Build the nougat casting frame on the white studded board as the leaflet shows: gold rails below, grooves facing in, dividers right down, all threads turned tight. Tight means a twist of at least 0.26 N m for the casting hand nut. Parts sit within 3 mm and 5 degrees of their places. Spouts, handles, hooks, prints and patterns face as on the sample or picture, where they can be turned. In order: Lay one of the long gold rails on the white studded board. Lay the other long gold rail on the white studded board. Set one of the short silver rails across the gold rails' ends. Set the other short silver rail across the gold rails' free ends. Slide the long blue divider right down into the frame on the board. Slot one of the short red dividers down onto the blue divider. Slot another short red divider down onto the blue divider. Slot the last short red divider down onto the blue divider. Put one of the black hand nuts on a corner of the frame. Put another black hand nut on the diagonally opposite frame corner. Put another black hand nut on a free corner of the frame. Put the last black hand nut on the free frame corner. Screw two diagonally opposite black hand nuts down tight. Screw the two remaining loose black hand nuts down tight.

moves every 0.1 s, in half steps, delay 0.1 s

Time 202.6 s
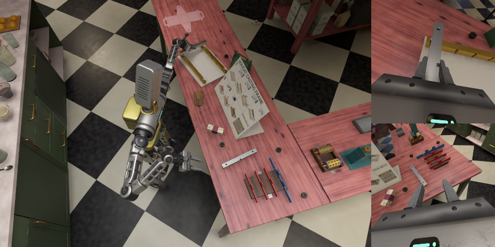C561 R519840361585553495494500400046e419837323 L518887658568562539550500413028e461872569

L499504498
L496510498
L496512498
L497510499
L499508498
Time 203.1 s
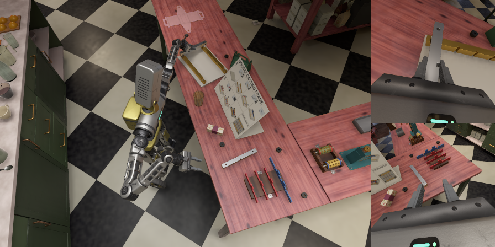C561 R519840361585553495494500400046e419837323 L518890658568562539550500413028e460873569

L499506498
L499506498
L499508498
L499508498
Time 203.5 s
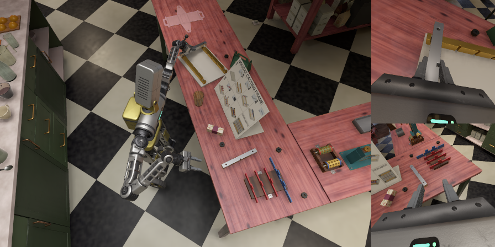C561 R519840361585553495494500400046e419837323 L517892657568562539550500413028e460874568

L500506500
L500506500
L500506500
L499506498503500501500
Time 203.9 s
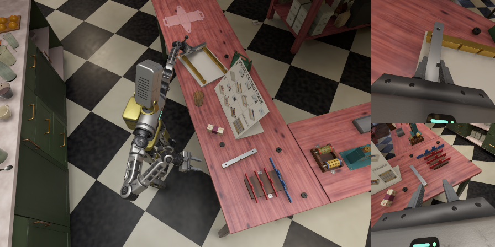C561 R519840361585553495494500400046e419837323 L517894658568562539550500413028e460875568

L501506497502500503500
L501504497503500505500
L501504497503500505500
L501506497503500505500
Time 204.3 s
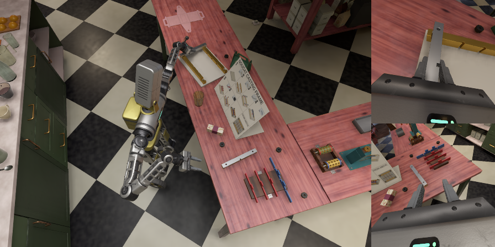C561 R519840361585553495494500400046e419837323 L517896658566563541550503414028e460876568

L501508497
L501510497
L501510497
L501510497499500498500
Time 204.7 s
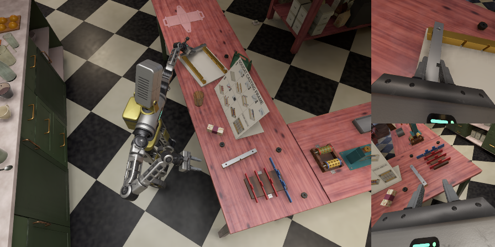C561 R519840361585553495494500400046e419837323 L517898658565563542550505414028e460876567

L501508497500500496500
L501504497
hold
hold
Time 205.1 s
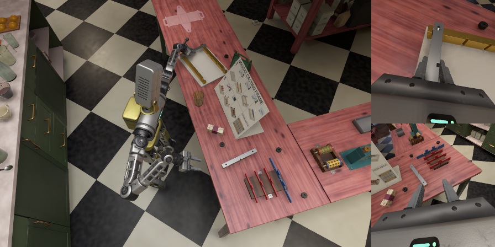C561 R519840361585553495494500400046e419837323 L517899658566562541550504414028e460877567

L501500497496500498500
L502502499495500496500
L500504500495500496500
L500504500498500497518
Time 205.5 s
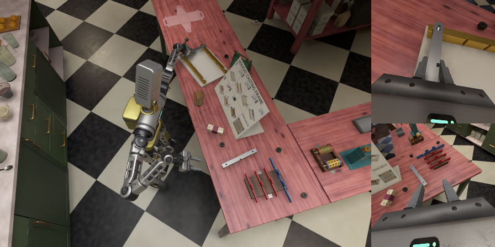C561 R519840361585553495494500400046e419837323 L518900658568562540550501414028e460876567

L500504500499500498500
hold
hold
hold
